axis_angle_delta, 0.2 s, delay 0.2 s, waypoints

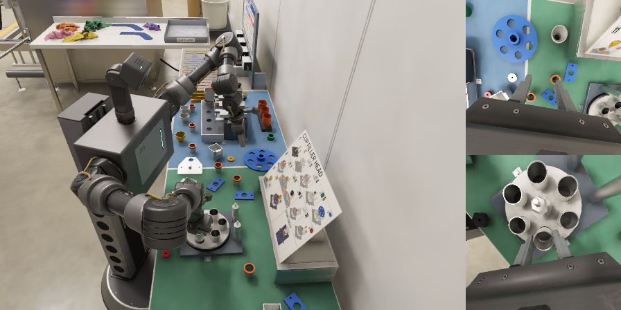R 362 -136 894, 1 26 -96, 100 -4 0, 37. L 415 301 1017, 25 5 -97, 21 -98 0, 46. Base. Camera 648 -809 1869, -19 75 -64, 96 27 3

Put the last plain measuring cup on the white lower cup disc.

right position: -0.1 0.0 -0.5; rotation: -0.71 -0.64 0.28 0.2; gripper: 2.7
left position: -0.1 -0.1 0.0
base: 0.0 0.0 0.0
